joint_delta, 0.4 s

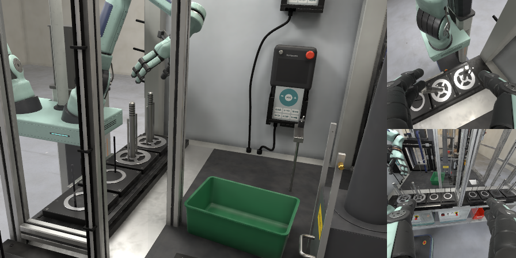R joints -17 4 -5 101 22 74 -17, 507 -17 492, 13 86 -49, 99 -16 -1, 152, tips 0 -92 177, 15 90 178, -15 90 178. L joints 36 -12 -34 105 -55 129 -137, 93 500 327, -14 -59 -80, -92 37 -10, 124, tips 0 74 176, 15 -73 178, -15 -73 178. Torso joints 518. Camera 1321 1021 596, -91 -25 -34, -29 96 5

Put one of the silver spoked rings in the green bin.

R500501500499500500501500 L466513507609461324462501t500500500i500500500m500500500
